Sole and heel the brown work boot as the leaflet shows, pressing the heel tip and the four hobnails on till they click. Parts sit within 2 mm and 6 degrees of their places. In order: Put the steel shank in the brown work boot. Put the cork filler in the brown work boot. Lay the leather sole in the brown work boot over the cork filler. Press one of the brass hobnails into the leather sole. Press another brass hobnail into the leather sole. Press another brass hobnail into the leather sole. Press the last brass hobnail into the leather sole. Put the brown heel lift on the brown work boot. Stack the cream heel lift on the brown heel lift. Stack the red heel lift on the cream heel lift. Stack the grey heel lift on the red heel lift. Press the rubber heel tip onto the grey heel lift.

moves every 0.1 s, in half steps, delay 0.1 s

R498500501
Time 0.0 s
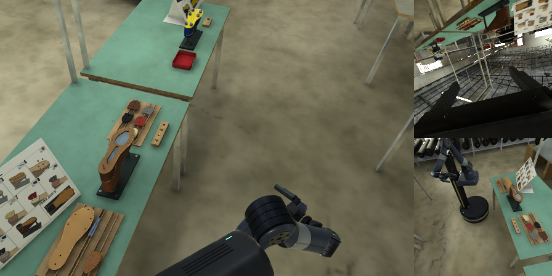C546 R570739420429507570430505429110e554677359

B501498500
B503492500
B506484500
B509476500
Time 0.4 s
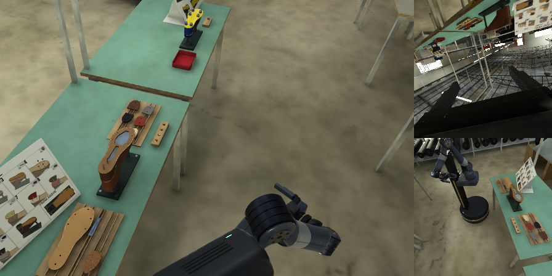C546 R570739422429507570430505429110e554677360

R498500504 B511469500
B514462500
B517456500
B519451500
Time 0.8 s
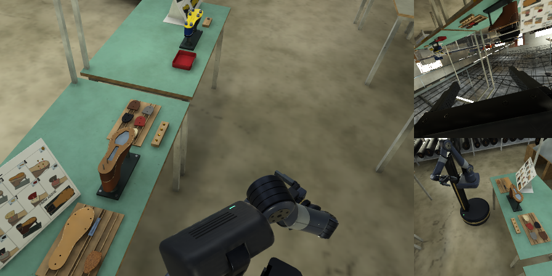C546 R572739438429507570430505429110e556677374

B520446499
B521441499
B523438500
B524435500
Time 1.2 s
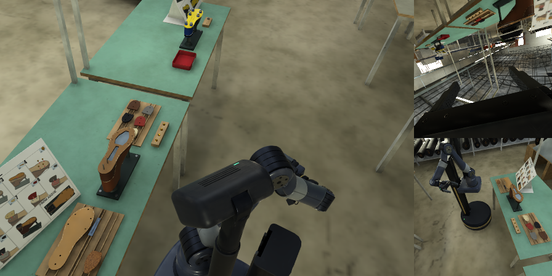C546 R576739463429507571430505429110e559677399

B525433500
B525432500
B525434500
B524435500
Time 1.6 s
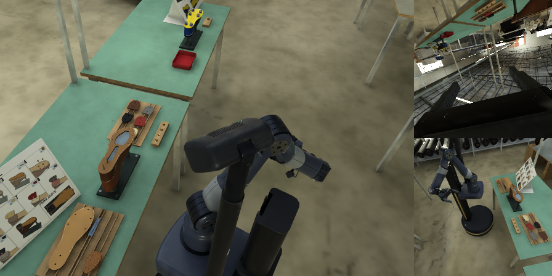C546 R580739494429507570430505429110e564677429

B523438500
B522441499
B520447499
B518452500
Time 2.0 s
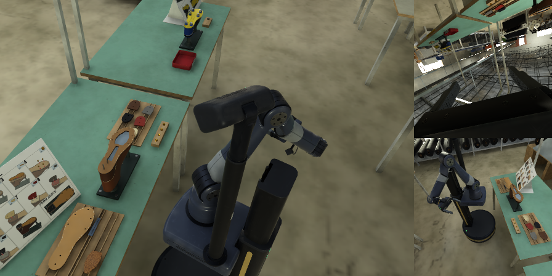C546 R584739522429507571430505429110e568677458

B516456500
B514463500
B512470500
B508478500
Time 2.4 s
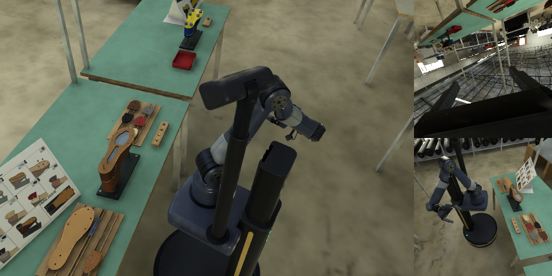C546 R587739541429507571430505429110e571677478

B505485500
B502493500
hold
hold
